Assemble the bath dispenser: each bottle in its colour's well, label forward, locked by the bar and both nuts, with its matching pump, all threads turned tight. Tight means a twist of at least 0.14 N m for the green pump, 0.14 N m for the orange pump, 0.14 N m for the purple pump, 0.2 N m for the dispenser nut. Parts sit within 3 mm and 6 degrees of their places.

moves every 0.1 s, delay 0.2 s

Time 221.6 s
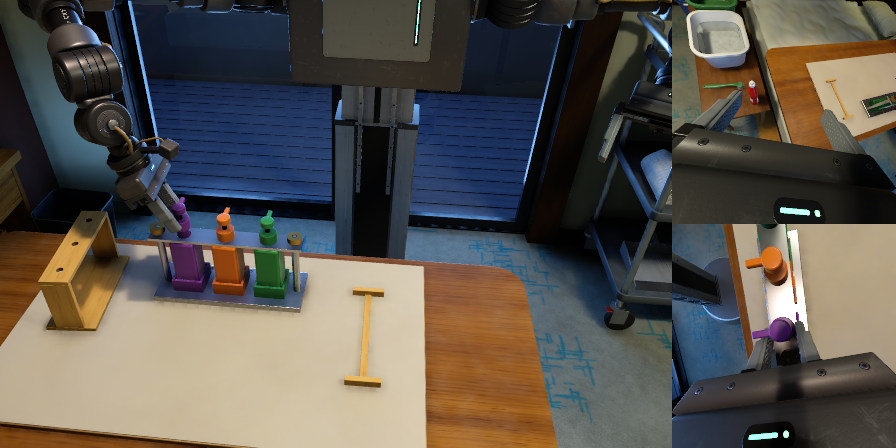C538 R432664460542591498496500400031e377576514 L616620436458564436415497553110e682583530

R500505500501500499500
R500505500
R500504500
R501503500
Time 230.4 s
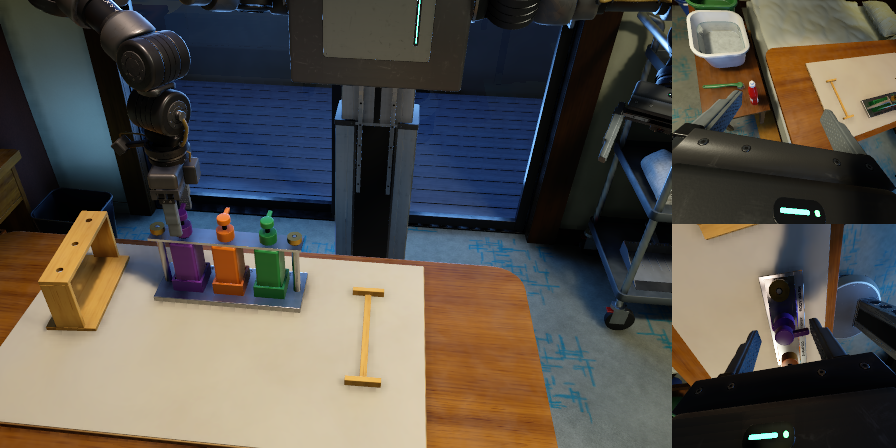C538 R433662460500600501483499599068e392567497 L616620436458564436415497553110e682583530

R500500501500445500500
R500500500500446500500e502493500
R499500500500445500482
R499499500500444500500e499500501
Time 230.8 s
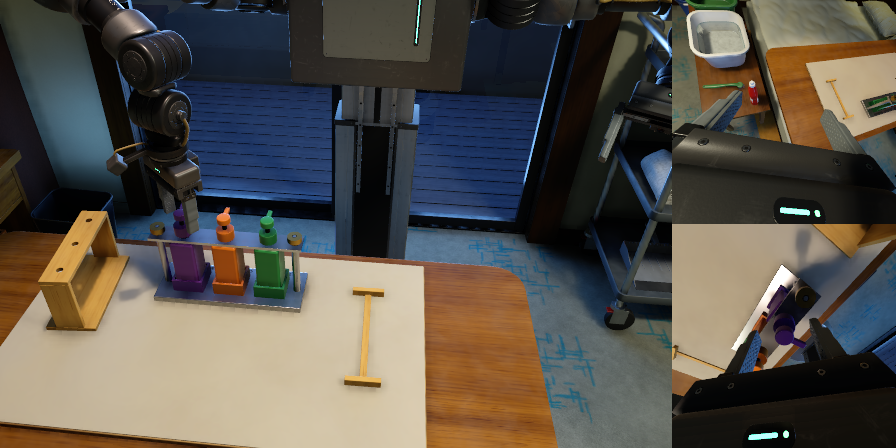C538 R433662460500600501420500560068e393565497 L616620436458564436415497553110e682583530

R500500500500448500500
R500500500500466500500
R500500500500486500500
hold
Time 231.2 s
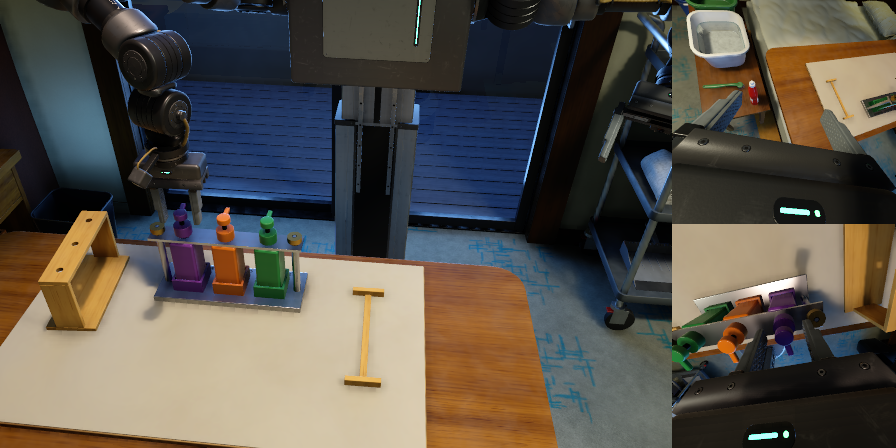C538 R433662460499600500400499498050e393565496 L616620436458564436415497553110e682584530

R500500500500500500466
hold
hold
hold
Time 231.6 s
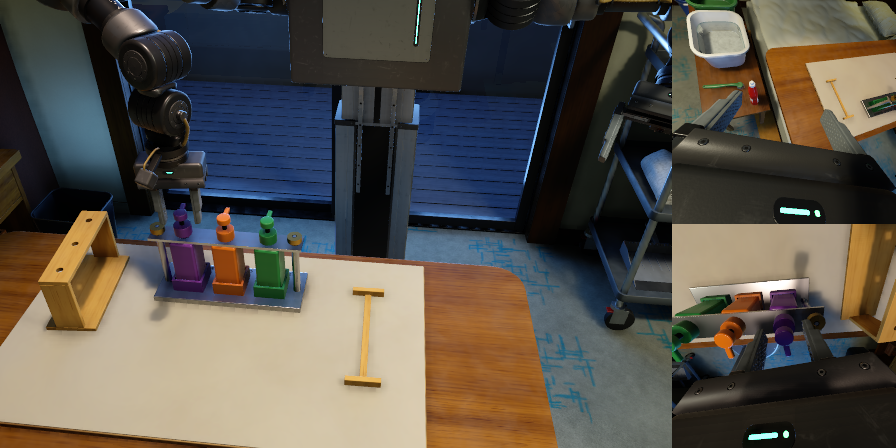C538 R433662460500600500400500496035e393565496 L616620436458564436415497553110e682584530

hold
hold
R500500501500500500492
hold
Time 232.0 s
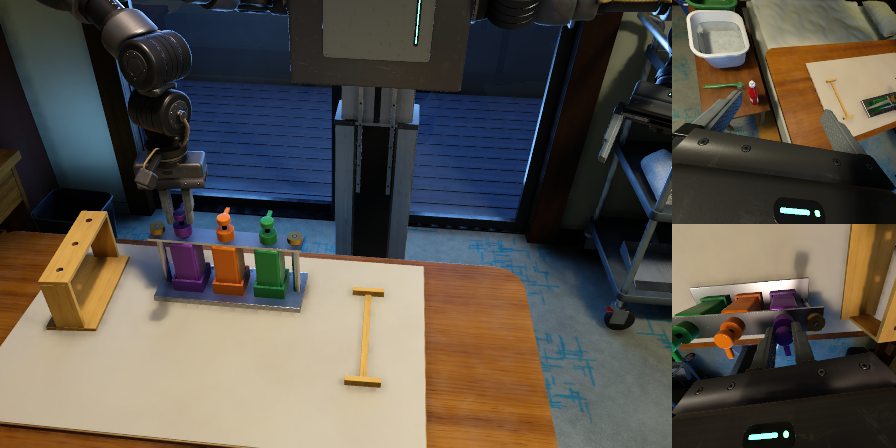C538 R433662460499600500400500496022e393565496 L616620436458564436415497553110e682584530

hold
hold
R500500500
hold
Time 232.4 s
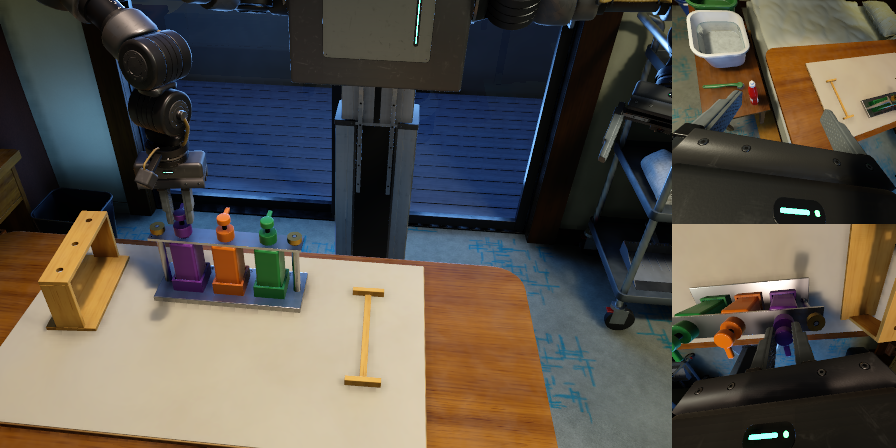C538 R433662460499600500400499496022e393565497 L616620436458564436415497553110e682584530

hold
R500500500500521500500
R500500500500542500500
R500500500500553500500
